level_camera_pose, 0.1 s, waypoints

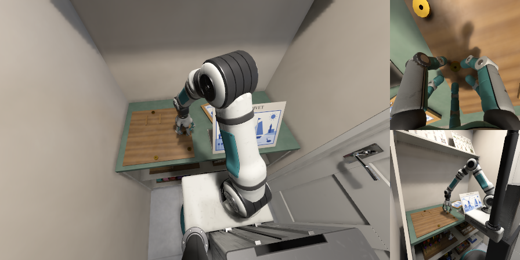R -66 723 490, 0 100 1, -43 0 90, 52, tips 0 -39 147, 30 -10 147, 19 26 147, -18 26 147, -31 -10 147. Base. Head -8 56. Camera 778, 0 83 56, 100 0 0
R483681373500600501457500590052t500500500i500500500m500500500r500500500l500500500 B500500500 E500500

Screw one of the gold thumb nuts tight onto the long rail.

R483683372500600500457500590042t500505500i496501499m497497499r503497499l505501499 E495500
